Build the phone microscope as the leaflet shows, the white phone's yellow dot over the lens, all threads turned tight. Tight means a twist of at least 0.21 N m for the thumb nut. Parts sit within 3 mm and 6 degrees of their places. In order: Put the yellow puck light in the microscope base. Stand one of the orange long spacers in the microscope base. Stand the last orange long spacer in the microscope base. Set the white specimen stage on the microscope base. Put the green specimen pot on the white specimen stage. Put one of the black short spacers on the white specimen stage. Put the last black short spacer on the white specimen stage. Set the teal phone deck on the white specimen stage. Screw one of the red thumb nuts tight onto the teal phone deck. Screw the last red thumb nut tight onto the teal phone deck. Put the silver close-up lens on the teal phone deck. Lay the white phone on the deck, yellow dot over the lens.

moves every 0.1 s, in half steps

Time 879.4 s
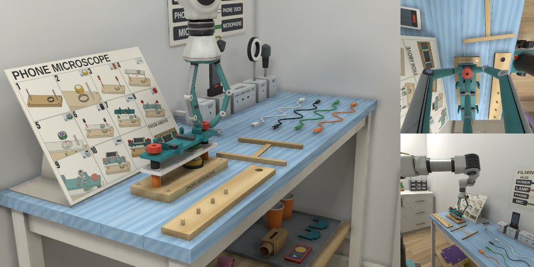C516 R499577533500600500536500407022t500482698i515510698m485510699e574474570

R500498498500656500500e500488498
R500500498500656500500
R500500498500652500500
R500498498500636500500
R500498498500612500500
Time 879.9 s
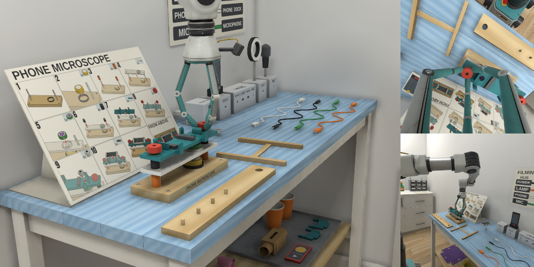C516 R499577533500600500447500415022t500482698i515509698m486510699e574472569

R500498498502576500500
hold
hold
R500498498500506500500i466482483m532476482
hold
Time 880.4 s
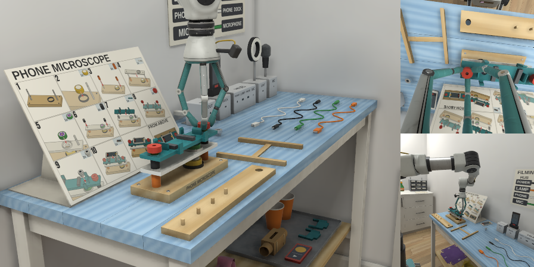C516 R499577533500600501417500444022t500482698i515509698m486510699e573471569

hold
Rt500520493i475485489m525482488
Rt500507498i491495497m509494497
Rt500499500i501500500m500501500
Rt500499500i501501500m499501500
Rt500499500i501501500m499501500
Rt500498500i501501500m498501500
Rt500498500i502501500m498501500
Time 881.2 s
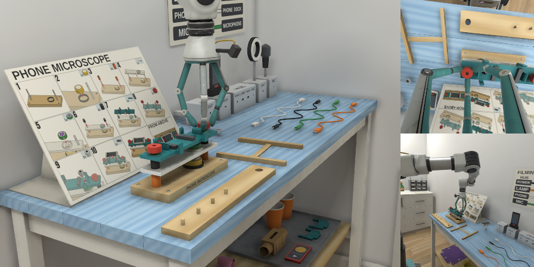C516 R498577533500600500417500444029t500478699i517512698m483511699e573471569

hold
R501498496500496500500m498501500
R501494496500474500500t500499500i502500500m498501500
R501490496500444500500i502500500m498501500
R502488498500408500500t500498500i502500501m498500500e505504503
R502488498500378500500e505504503
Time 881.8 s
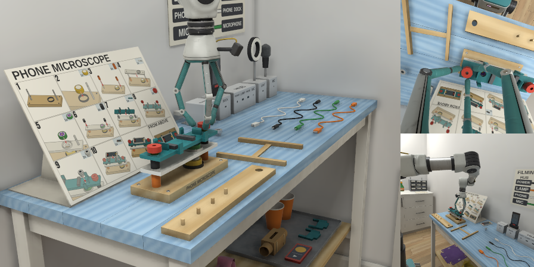C516 R498576533500600500432500427035t500476699i520512699m480512699e574472569

R502490498500360500500t500499501i501500501e505506503
R500494498500350500500
R500496498502346500500
R502498498502346500500
R502498498502344500500
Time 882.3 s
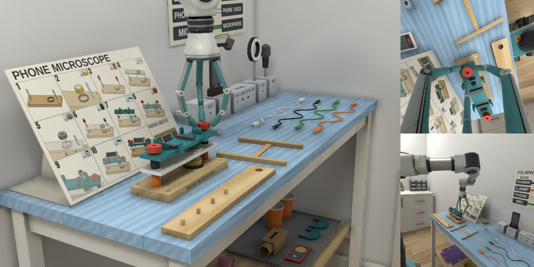C516 R499575533500600500522500402037t500475700i521512700m479512699e574473569

R502498498500344500500e507510505
R502498498500344500500
R502498498500344500500
R499496496500346500500
R499498496500346500500
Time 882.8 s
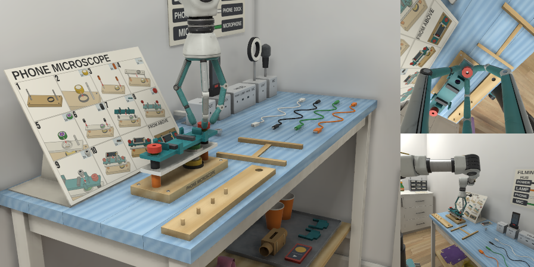C516 R499575533500600500595500468036t500475700i521512700m479512699e575475570

R500498498500346500500e505510503
R500498498500344500500
R502496498500344500500
R501498496500344500500
R502498498500344500500
